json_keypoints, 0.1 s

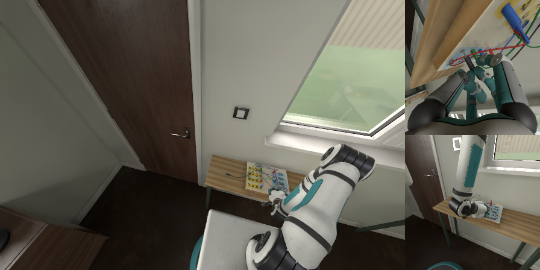R 471 -201 89, 77 -26 -59, 56 -20 81, 15, tips 0 28 100, 24 -8 146, 8 4 144, -8 4 144, -23 -8 146. Base. Camera 19 205 1017, 65 17 -74, 25 -97 0
{"arm": {"points": [379.1, -169.5, 159.6, 461.3, -197.3, 74.8, 480.6, -204.2, 102.9], "thumb": [0.0, 27.6, 99.7], "index": [23.7, -7.9, 146.2], "middle": [8.5, 4.5, 144.1], "ring": [-7.9, 4.3, 144.2], "little": [-23.3, -7.8, 146.2]}, "base": [0.0, 0.0, 0.000]}

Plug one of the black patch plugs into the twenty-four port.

{"arm": {"points": [379.9, -170.1, 158.3, 466.1, -199.4, 79.6, 477.2, -203.3, 95.7], "thumb": [0.0, 27.5, 99.0], "index": [23.6, -7.9, 146.3], "middle": [0.5, 3.9, 141.3], "ring": [0.0, 2.9, 141.0]}}
